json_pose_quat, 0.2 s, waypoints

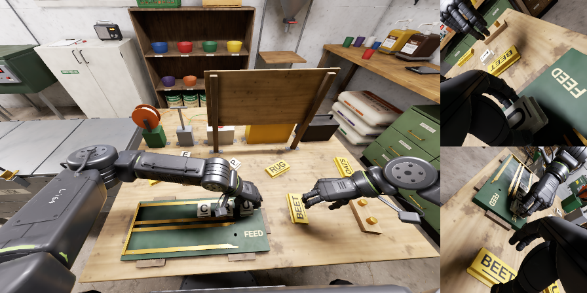R 297 -304 101, 0 0 -100, 17 98 0, 56, tips 13 5 104, 20 74 105, 5 74 105, -8 34 55, -18 33 50. L 325 -98 47, 0 0 -100, -2 100 0, 38, tips 13 -13 104, 19 -64 105, 5 -64 105, -9 -36 47, -18 -35 42. Base. Camera 133 -5 538, 69 -2 -72, -3 -100 0
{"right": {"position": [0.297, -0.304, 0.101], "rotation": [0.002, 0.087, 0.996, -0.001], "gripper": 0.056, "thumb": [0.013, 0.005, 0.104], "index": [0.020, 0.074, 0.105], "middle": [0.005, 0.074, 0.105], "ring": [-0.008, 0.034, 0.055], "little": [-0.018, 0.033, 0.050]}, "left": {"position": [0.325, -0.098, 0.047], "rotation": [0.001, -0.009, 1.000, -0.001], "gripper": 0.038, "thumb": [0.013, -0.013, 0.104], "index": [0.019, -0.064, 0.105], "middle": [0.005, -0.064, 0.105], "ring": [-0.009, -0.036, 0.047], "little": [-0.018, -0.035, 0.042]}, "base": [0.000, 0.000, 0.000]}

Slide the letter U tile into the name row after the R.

{"right": {"thumb": [0.013, 0.004, 0.105], "index": [0.020, 0.073, 0.105]}, "left": {"position": [0.325, -0.084, 0.036], "rotation": [0.001, -0.009, 1.000, -0.002], "gripper": 0.023, "thumb": [0.015, -0.043, 0.095], "index": [0.018, -0.047, 0.101], "middle": [0.004, -0.048, 0.100]}}
